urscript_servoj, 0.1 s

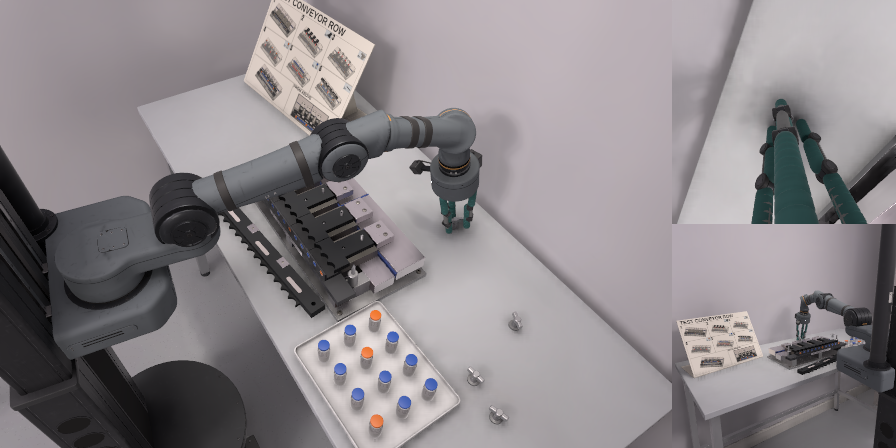R joints 2 2 71 31 -21 76 -13, 802 -42 841, 23 -1 -97, -21 -98 -4, 34. Torso joints 708. Base. Camera 209 -660 1746, 27 60 -75, 92 -40 1
servoj([0.0322, 0.0323, 1.2427, 0.5467, -0.3662, 1.3214, -0.2221])
rq_move(188)
set_torso([0.708])
set_base([0.000, 0.000, 0.0000])

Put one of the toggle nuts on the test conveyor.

servoj([0.0321, 0.0320, 1.2436, 0.5455, -0.3665, 1.3223, -0.2218])
rq_move(255)
